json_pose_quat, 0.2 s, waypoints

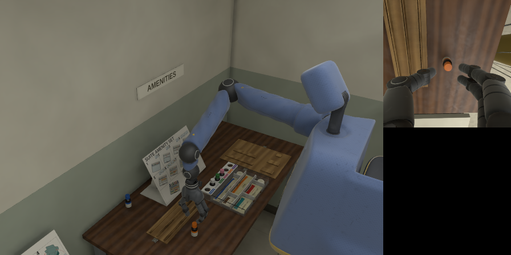R 577 42 122, -7 1 -100, -100 0 7, 50, tips 0 -37 177, 15 36 178, -15 36 178. Base. Camera -95 1083 1365, 47 -72 -52, -84 -55 0
{"arm": {"position": [0.577, 0.042, 0.122], "rotation": [0.020, 0.708, -0.705, -0.027], "gripper": 0.050, "thumb": [0.000, -0.037, 0.177], "index": [0.015, 0.036, 0.178], "middle": [-0.015, 0.036, 0.178]}, "base": [0.000, 0.000, 0.000]}

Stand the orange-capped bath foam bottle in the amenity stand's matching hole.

{"arm": {"position": [0.577, 0.042, 0.116], "gripper": 0.043, "thumb": [0.000, -0.032, 0.177], "index": [0.015, 0.031, 0.178], "middle": [-0.015, 0.031, 0.178]}}
